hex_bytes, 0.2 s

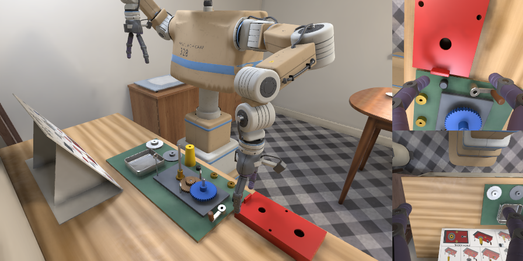R -252 184 1021, 0 100 0, 68 0 -73, 126, tips 0 -74 146, 0 74 147. L 131 448 473, 0 100 -1, -52 0 -85, 85, tips 0 53 146, 0 -48 147. Base. Camera 522, 0 47 88, 100 0 0

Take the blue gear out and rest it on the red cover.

8008008008008008000008008008008008008005DB81B7828037F769C7398007B8801800858800800800800
